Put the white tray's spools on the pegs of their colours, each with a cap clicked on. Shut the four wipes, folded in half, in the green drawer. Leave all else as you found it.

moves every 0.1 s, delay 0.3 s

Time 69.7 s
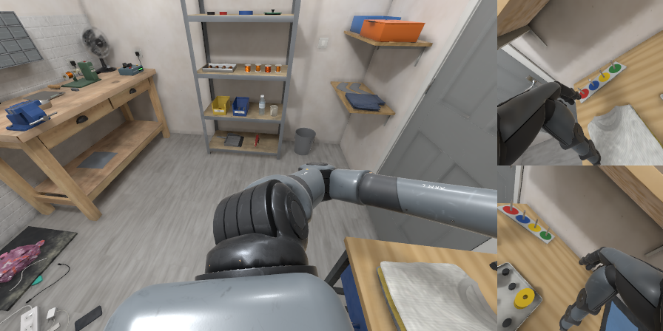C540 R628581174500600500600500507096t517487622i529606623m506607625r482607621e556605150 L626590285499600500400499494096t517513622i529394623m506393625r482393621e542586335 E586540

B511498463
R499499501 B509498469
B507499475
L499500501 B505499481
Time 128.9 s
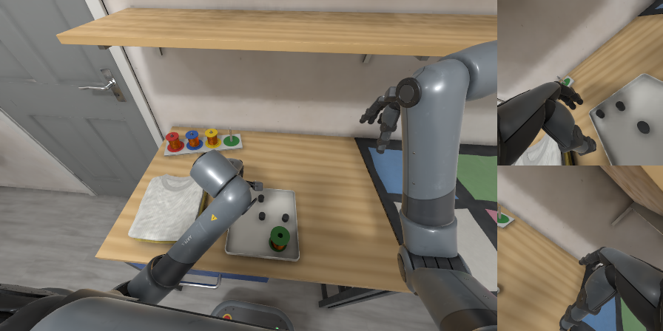C549 R579577345500600500515500599096t517487622i529606623m506607625r482607621e586601270 L490621332500600500488500401071t517497623i528409625m506409624r487460566e433623257 E509549

L531500469500502499500
L531500469
L531500469499501500500
L531501470499502500500
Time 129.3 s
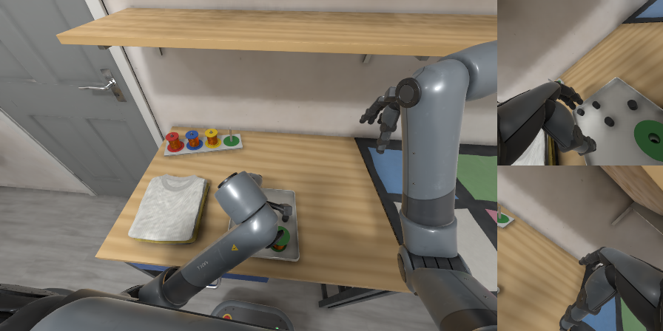C549 R579577345500600500515500599096t517487622i529606623m506607625r482607621e586601270 L504621318500600500486500401071t517497623i528409625m506409624r487460566e438624255 E509549

L527506474
L520511480
L511515489
L504516496
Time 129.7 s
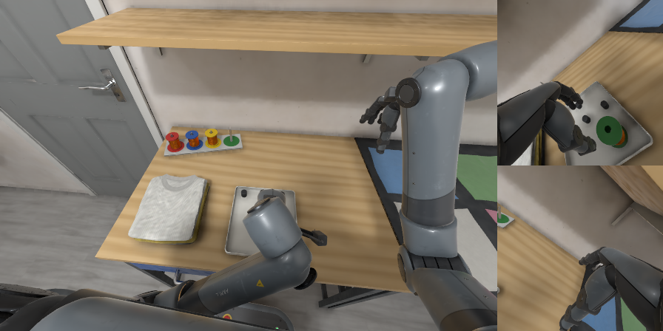C549 R579577345500600500515500599096t517487622i529606623m506607625r482607621e586601270 L517621305500600500484500401071t517497623i528409625m506409624r487460566e444624253 E509549

L500511499
hold
hold
hold
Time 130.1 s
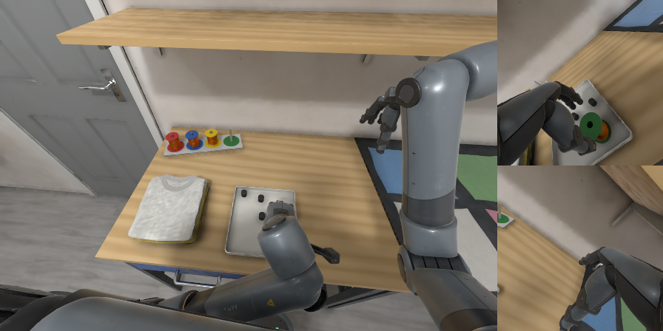C549 R579577345500600500515500599096t517487622i529606623m506607625r482607621e586601270 L521627300500600500484500401071t517497623i528409625m506409624r487460566e445625250 E509549

L500504500
L500508499500501500500t500499500m500501500
L501513499501501500500i500501500e491500500
L500517499i500499500e489500500
L500519500t500495500i500502500m500502500
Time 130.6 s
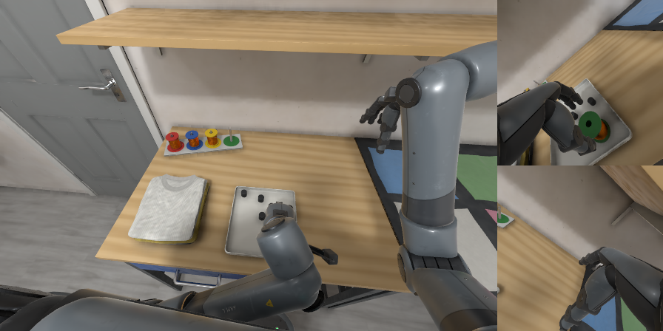C549 R579577345500600500515500599096t517487622i529606623m506607625r482607621e586601270 L521629300500600499483500401071t517497623i528409625m506409624r487460566e444625249 E509549

L500518500t500499500i500501500m500501500
L500514500
L500509500
L500505500
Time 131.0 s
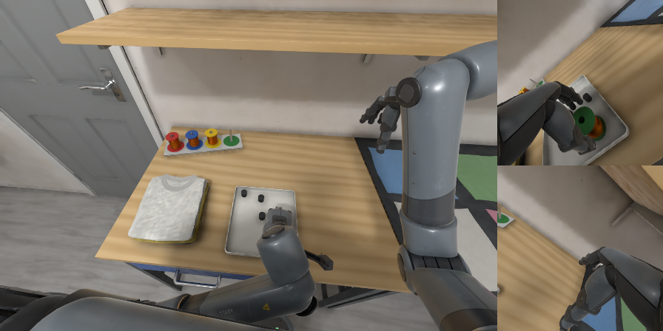C549 R579577345500600500515500599096t517487622i529606623m506607625r482607621e586601270 L521636300500600500483500402068t517495624i527410625m506410624r487460566e440625249 E509549

hold
hold
hold
Lt500494500i499505500m500506500
